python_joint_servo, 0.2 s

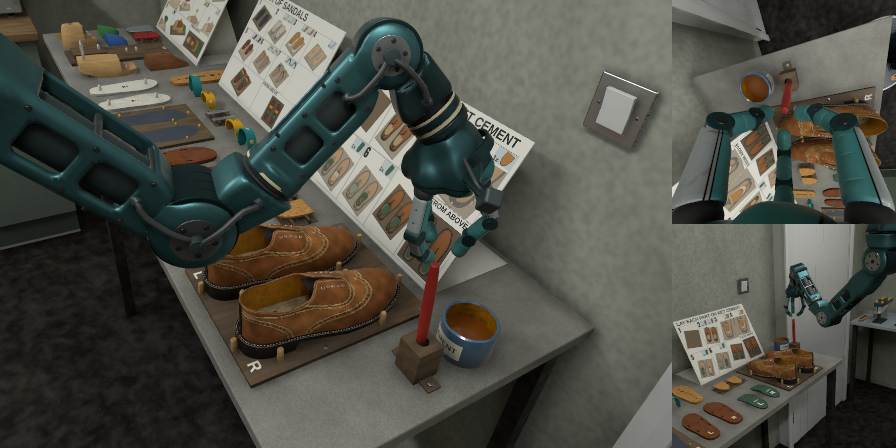R joints 33 38 100 -21 -95 -158, 500 -320 1131, 8 -9 -99, -43 89 -11, 29, tips 0 -24 152, 20 11 153, -20 11 153. Torso joints 790. Base. Camera 1 -524 1521, 66 47 -59, 63 -77 9
arm.servo_j([0.569, 0.672, 1.744, -0.366, -1.665, -2.762])
arm.gripper.move(0.029)
arm.move_thumb(0.000, -0.024, 0.152)
arm.move_index(0.020, 0.011, 0.153)
arm.move_middle(-0.020, 0.011, 0.153)
torso.move(0.790)
base.move(0.000, 0.000, 0.000)

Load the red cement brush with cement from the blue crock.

arm.servo_j([0.554, 0.668, 1.717, -0.389, -1.648, -2.758])
arm.gripper.move(0.030)
arm.move_index(0.020, 0.012, 0.153)
arm.move_middle(-0.020, 0.012, 0.153)
